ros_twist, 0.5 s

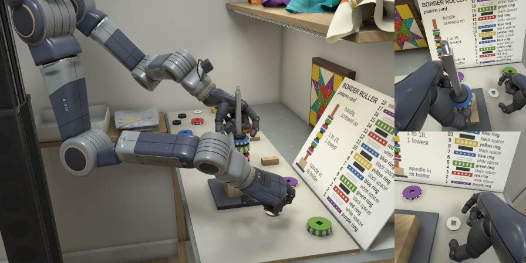R 536 -312 45, 12 45 -88, 97 -26 0, 39, tips 15 10 115, 15 83 116, 6 44 74, -10 40 66, -21 39 60. L 500 -192 168, 10 -47 -88, -97 -26 3, 39, tips 15 -10 115, 15 -84 116, 7 -44 73, -10 -40 65, -22 -40 58. Base. Camera 290 -1111 544, 10 93 -35, 99 -13 -5

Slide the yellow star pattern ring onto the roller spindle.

right_twist: {linear: {x: 0.000, y: 0.000, z: 0.000}, angular: {x: 0.00, y: 0.00, z: 0.00}}
right_gripper: {position: 0.039}
right_thumb: {thumb_x: 0.000, thumb_y: 0.000, thumb_z: 0.000}
right_index: {index_x: 0.000, index_y: 0.000, index_z: 0.000}
right_middle: {middle_x: 0.000, middle_y: 0.000, middle_z: 0.000}
right_ring: {ring_x: 0.000, ring_y: 0.000, ring_z: 0.000}
right_little: {little_x: 0.000, little_y: 0.000, little_z: 0.000}
left_twist: {linear: {x: -0.017, y: 0.094, z: 0.015}, angular: {x: 0.00, y: 0.00, z: 0.04}}
left_gripper: {position: 0.039}
left_thumb: {thumb_x: 0.000, thumb_y: 0.000, thumb_z: 0.000}
left_index: {index_x: 0.000, index_y: 0.000, index_z: 0.000}
left_middle: {middle_x: 0.000, middle_y: 0.000, middle_z: 0.000}
left_ring: {ring_x: 0.000, ring_y: 0.000, ring_z: 0.000}
left_little: {little_x: 0.001, little_y: 0.003, little_z: 0.004}
cmd_vel: {linear: {x: 0.000, y: 0.000}, angular: {z: 0.000}}
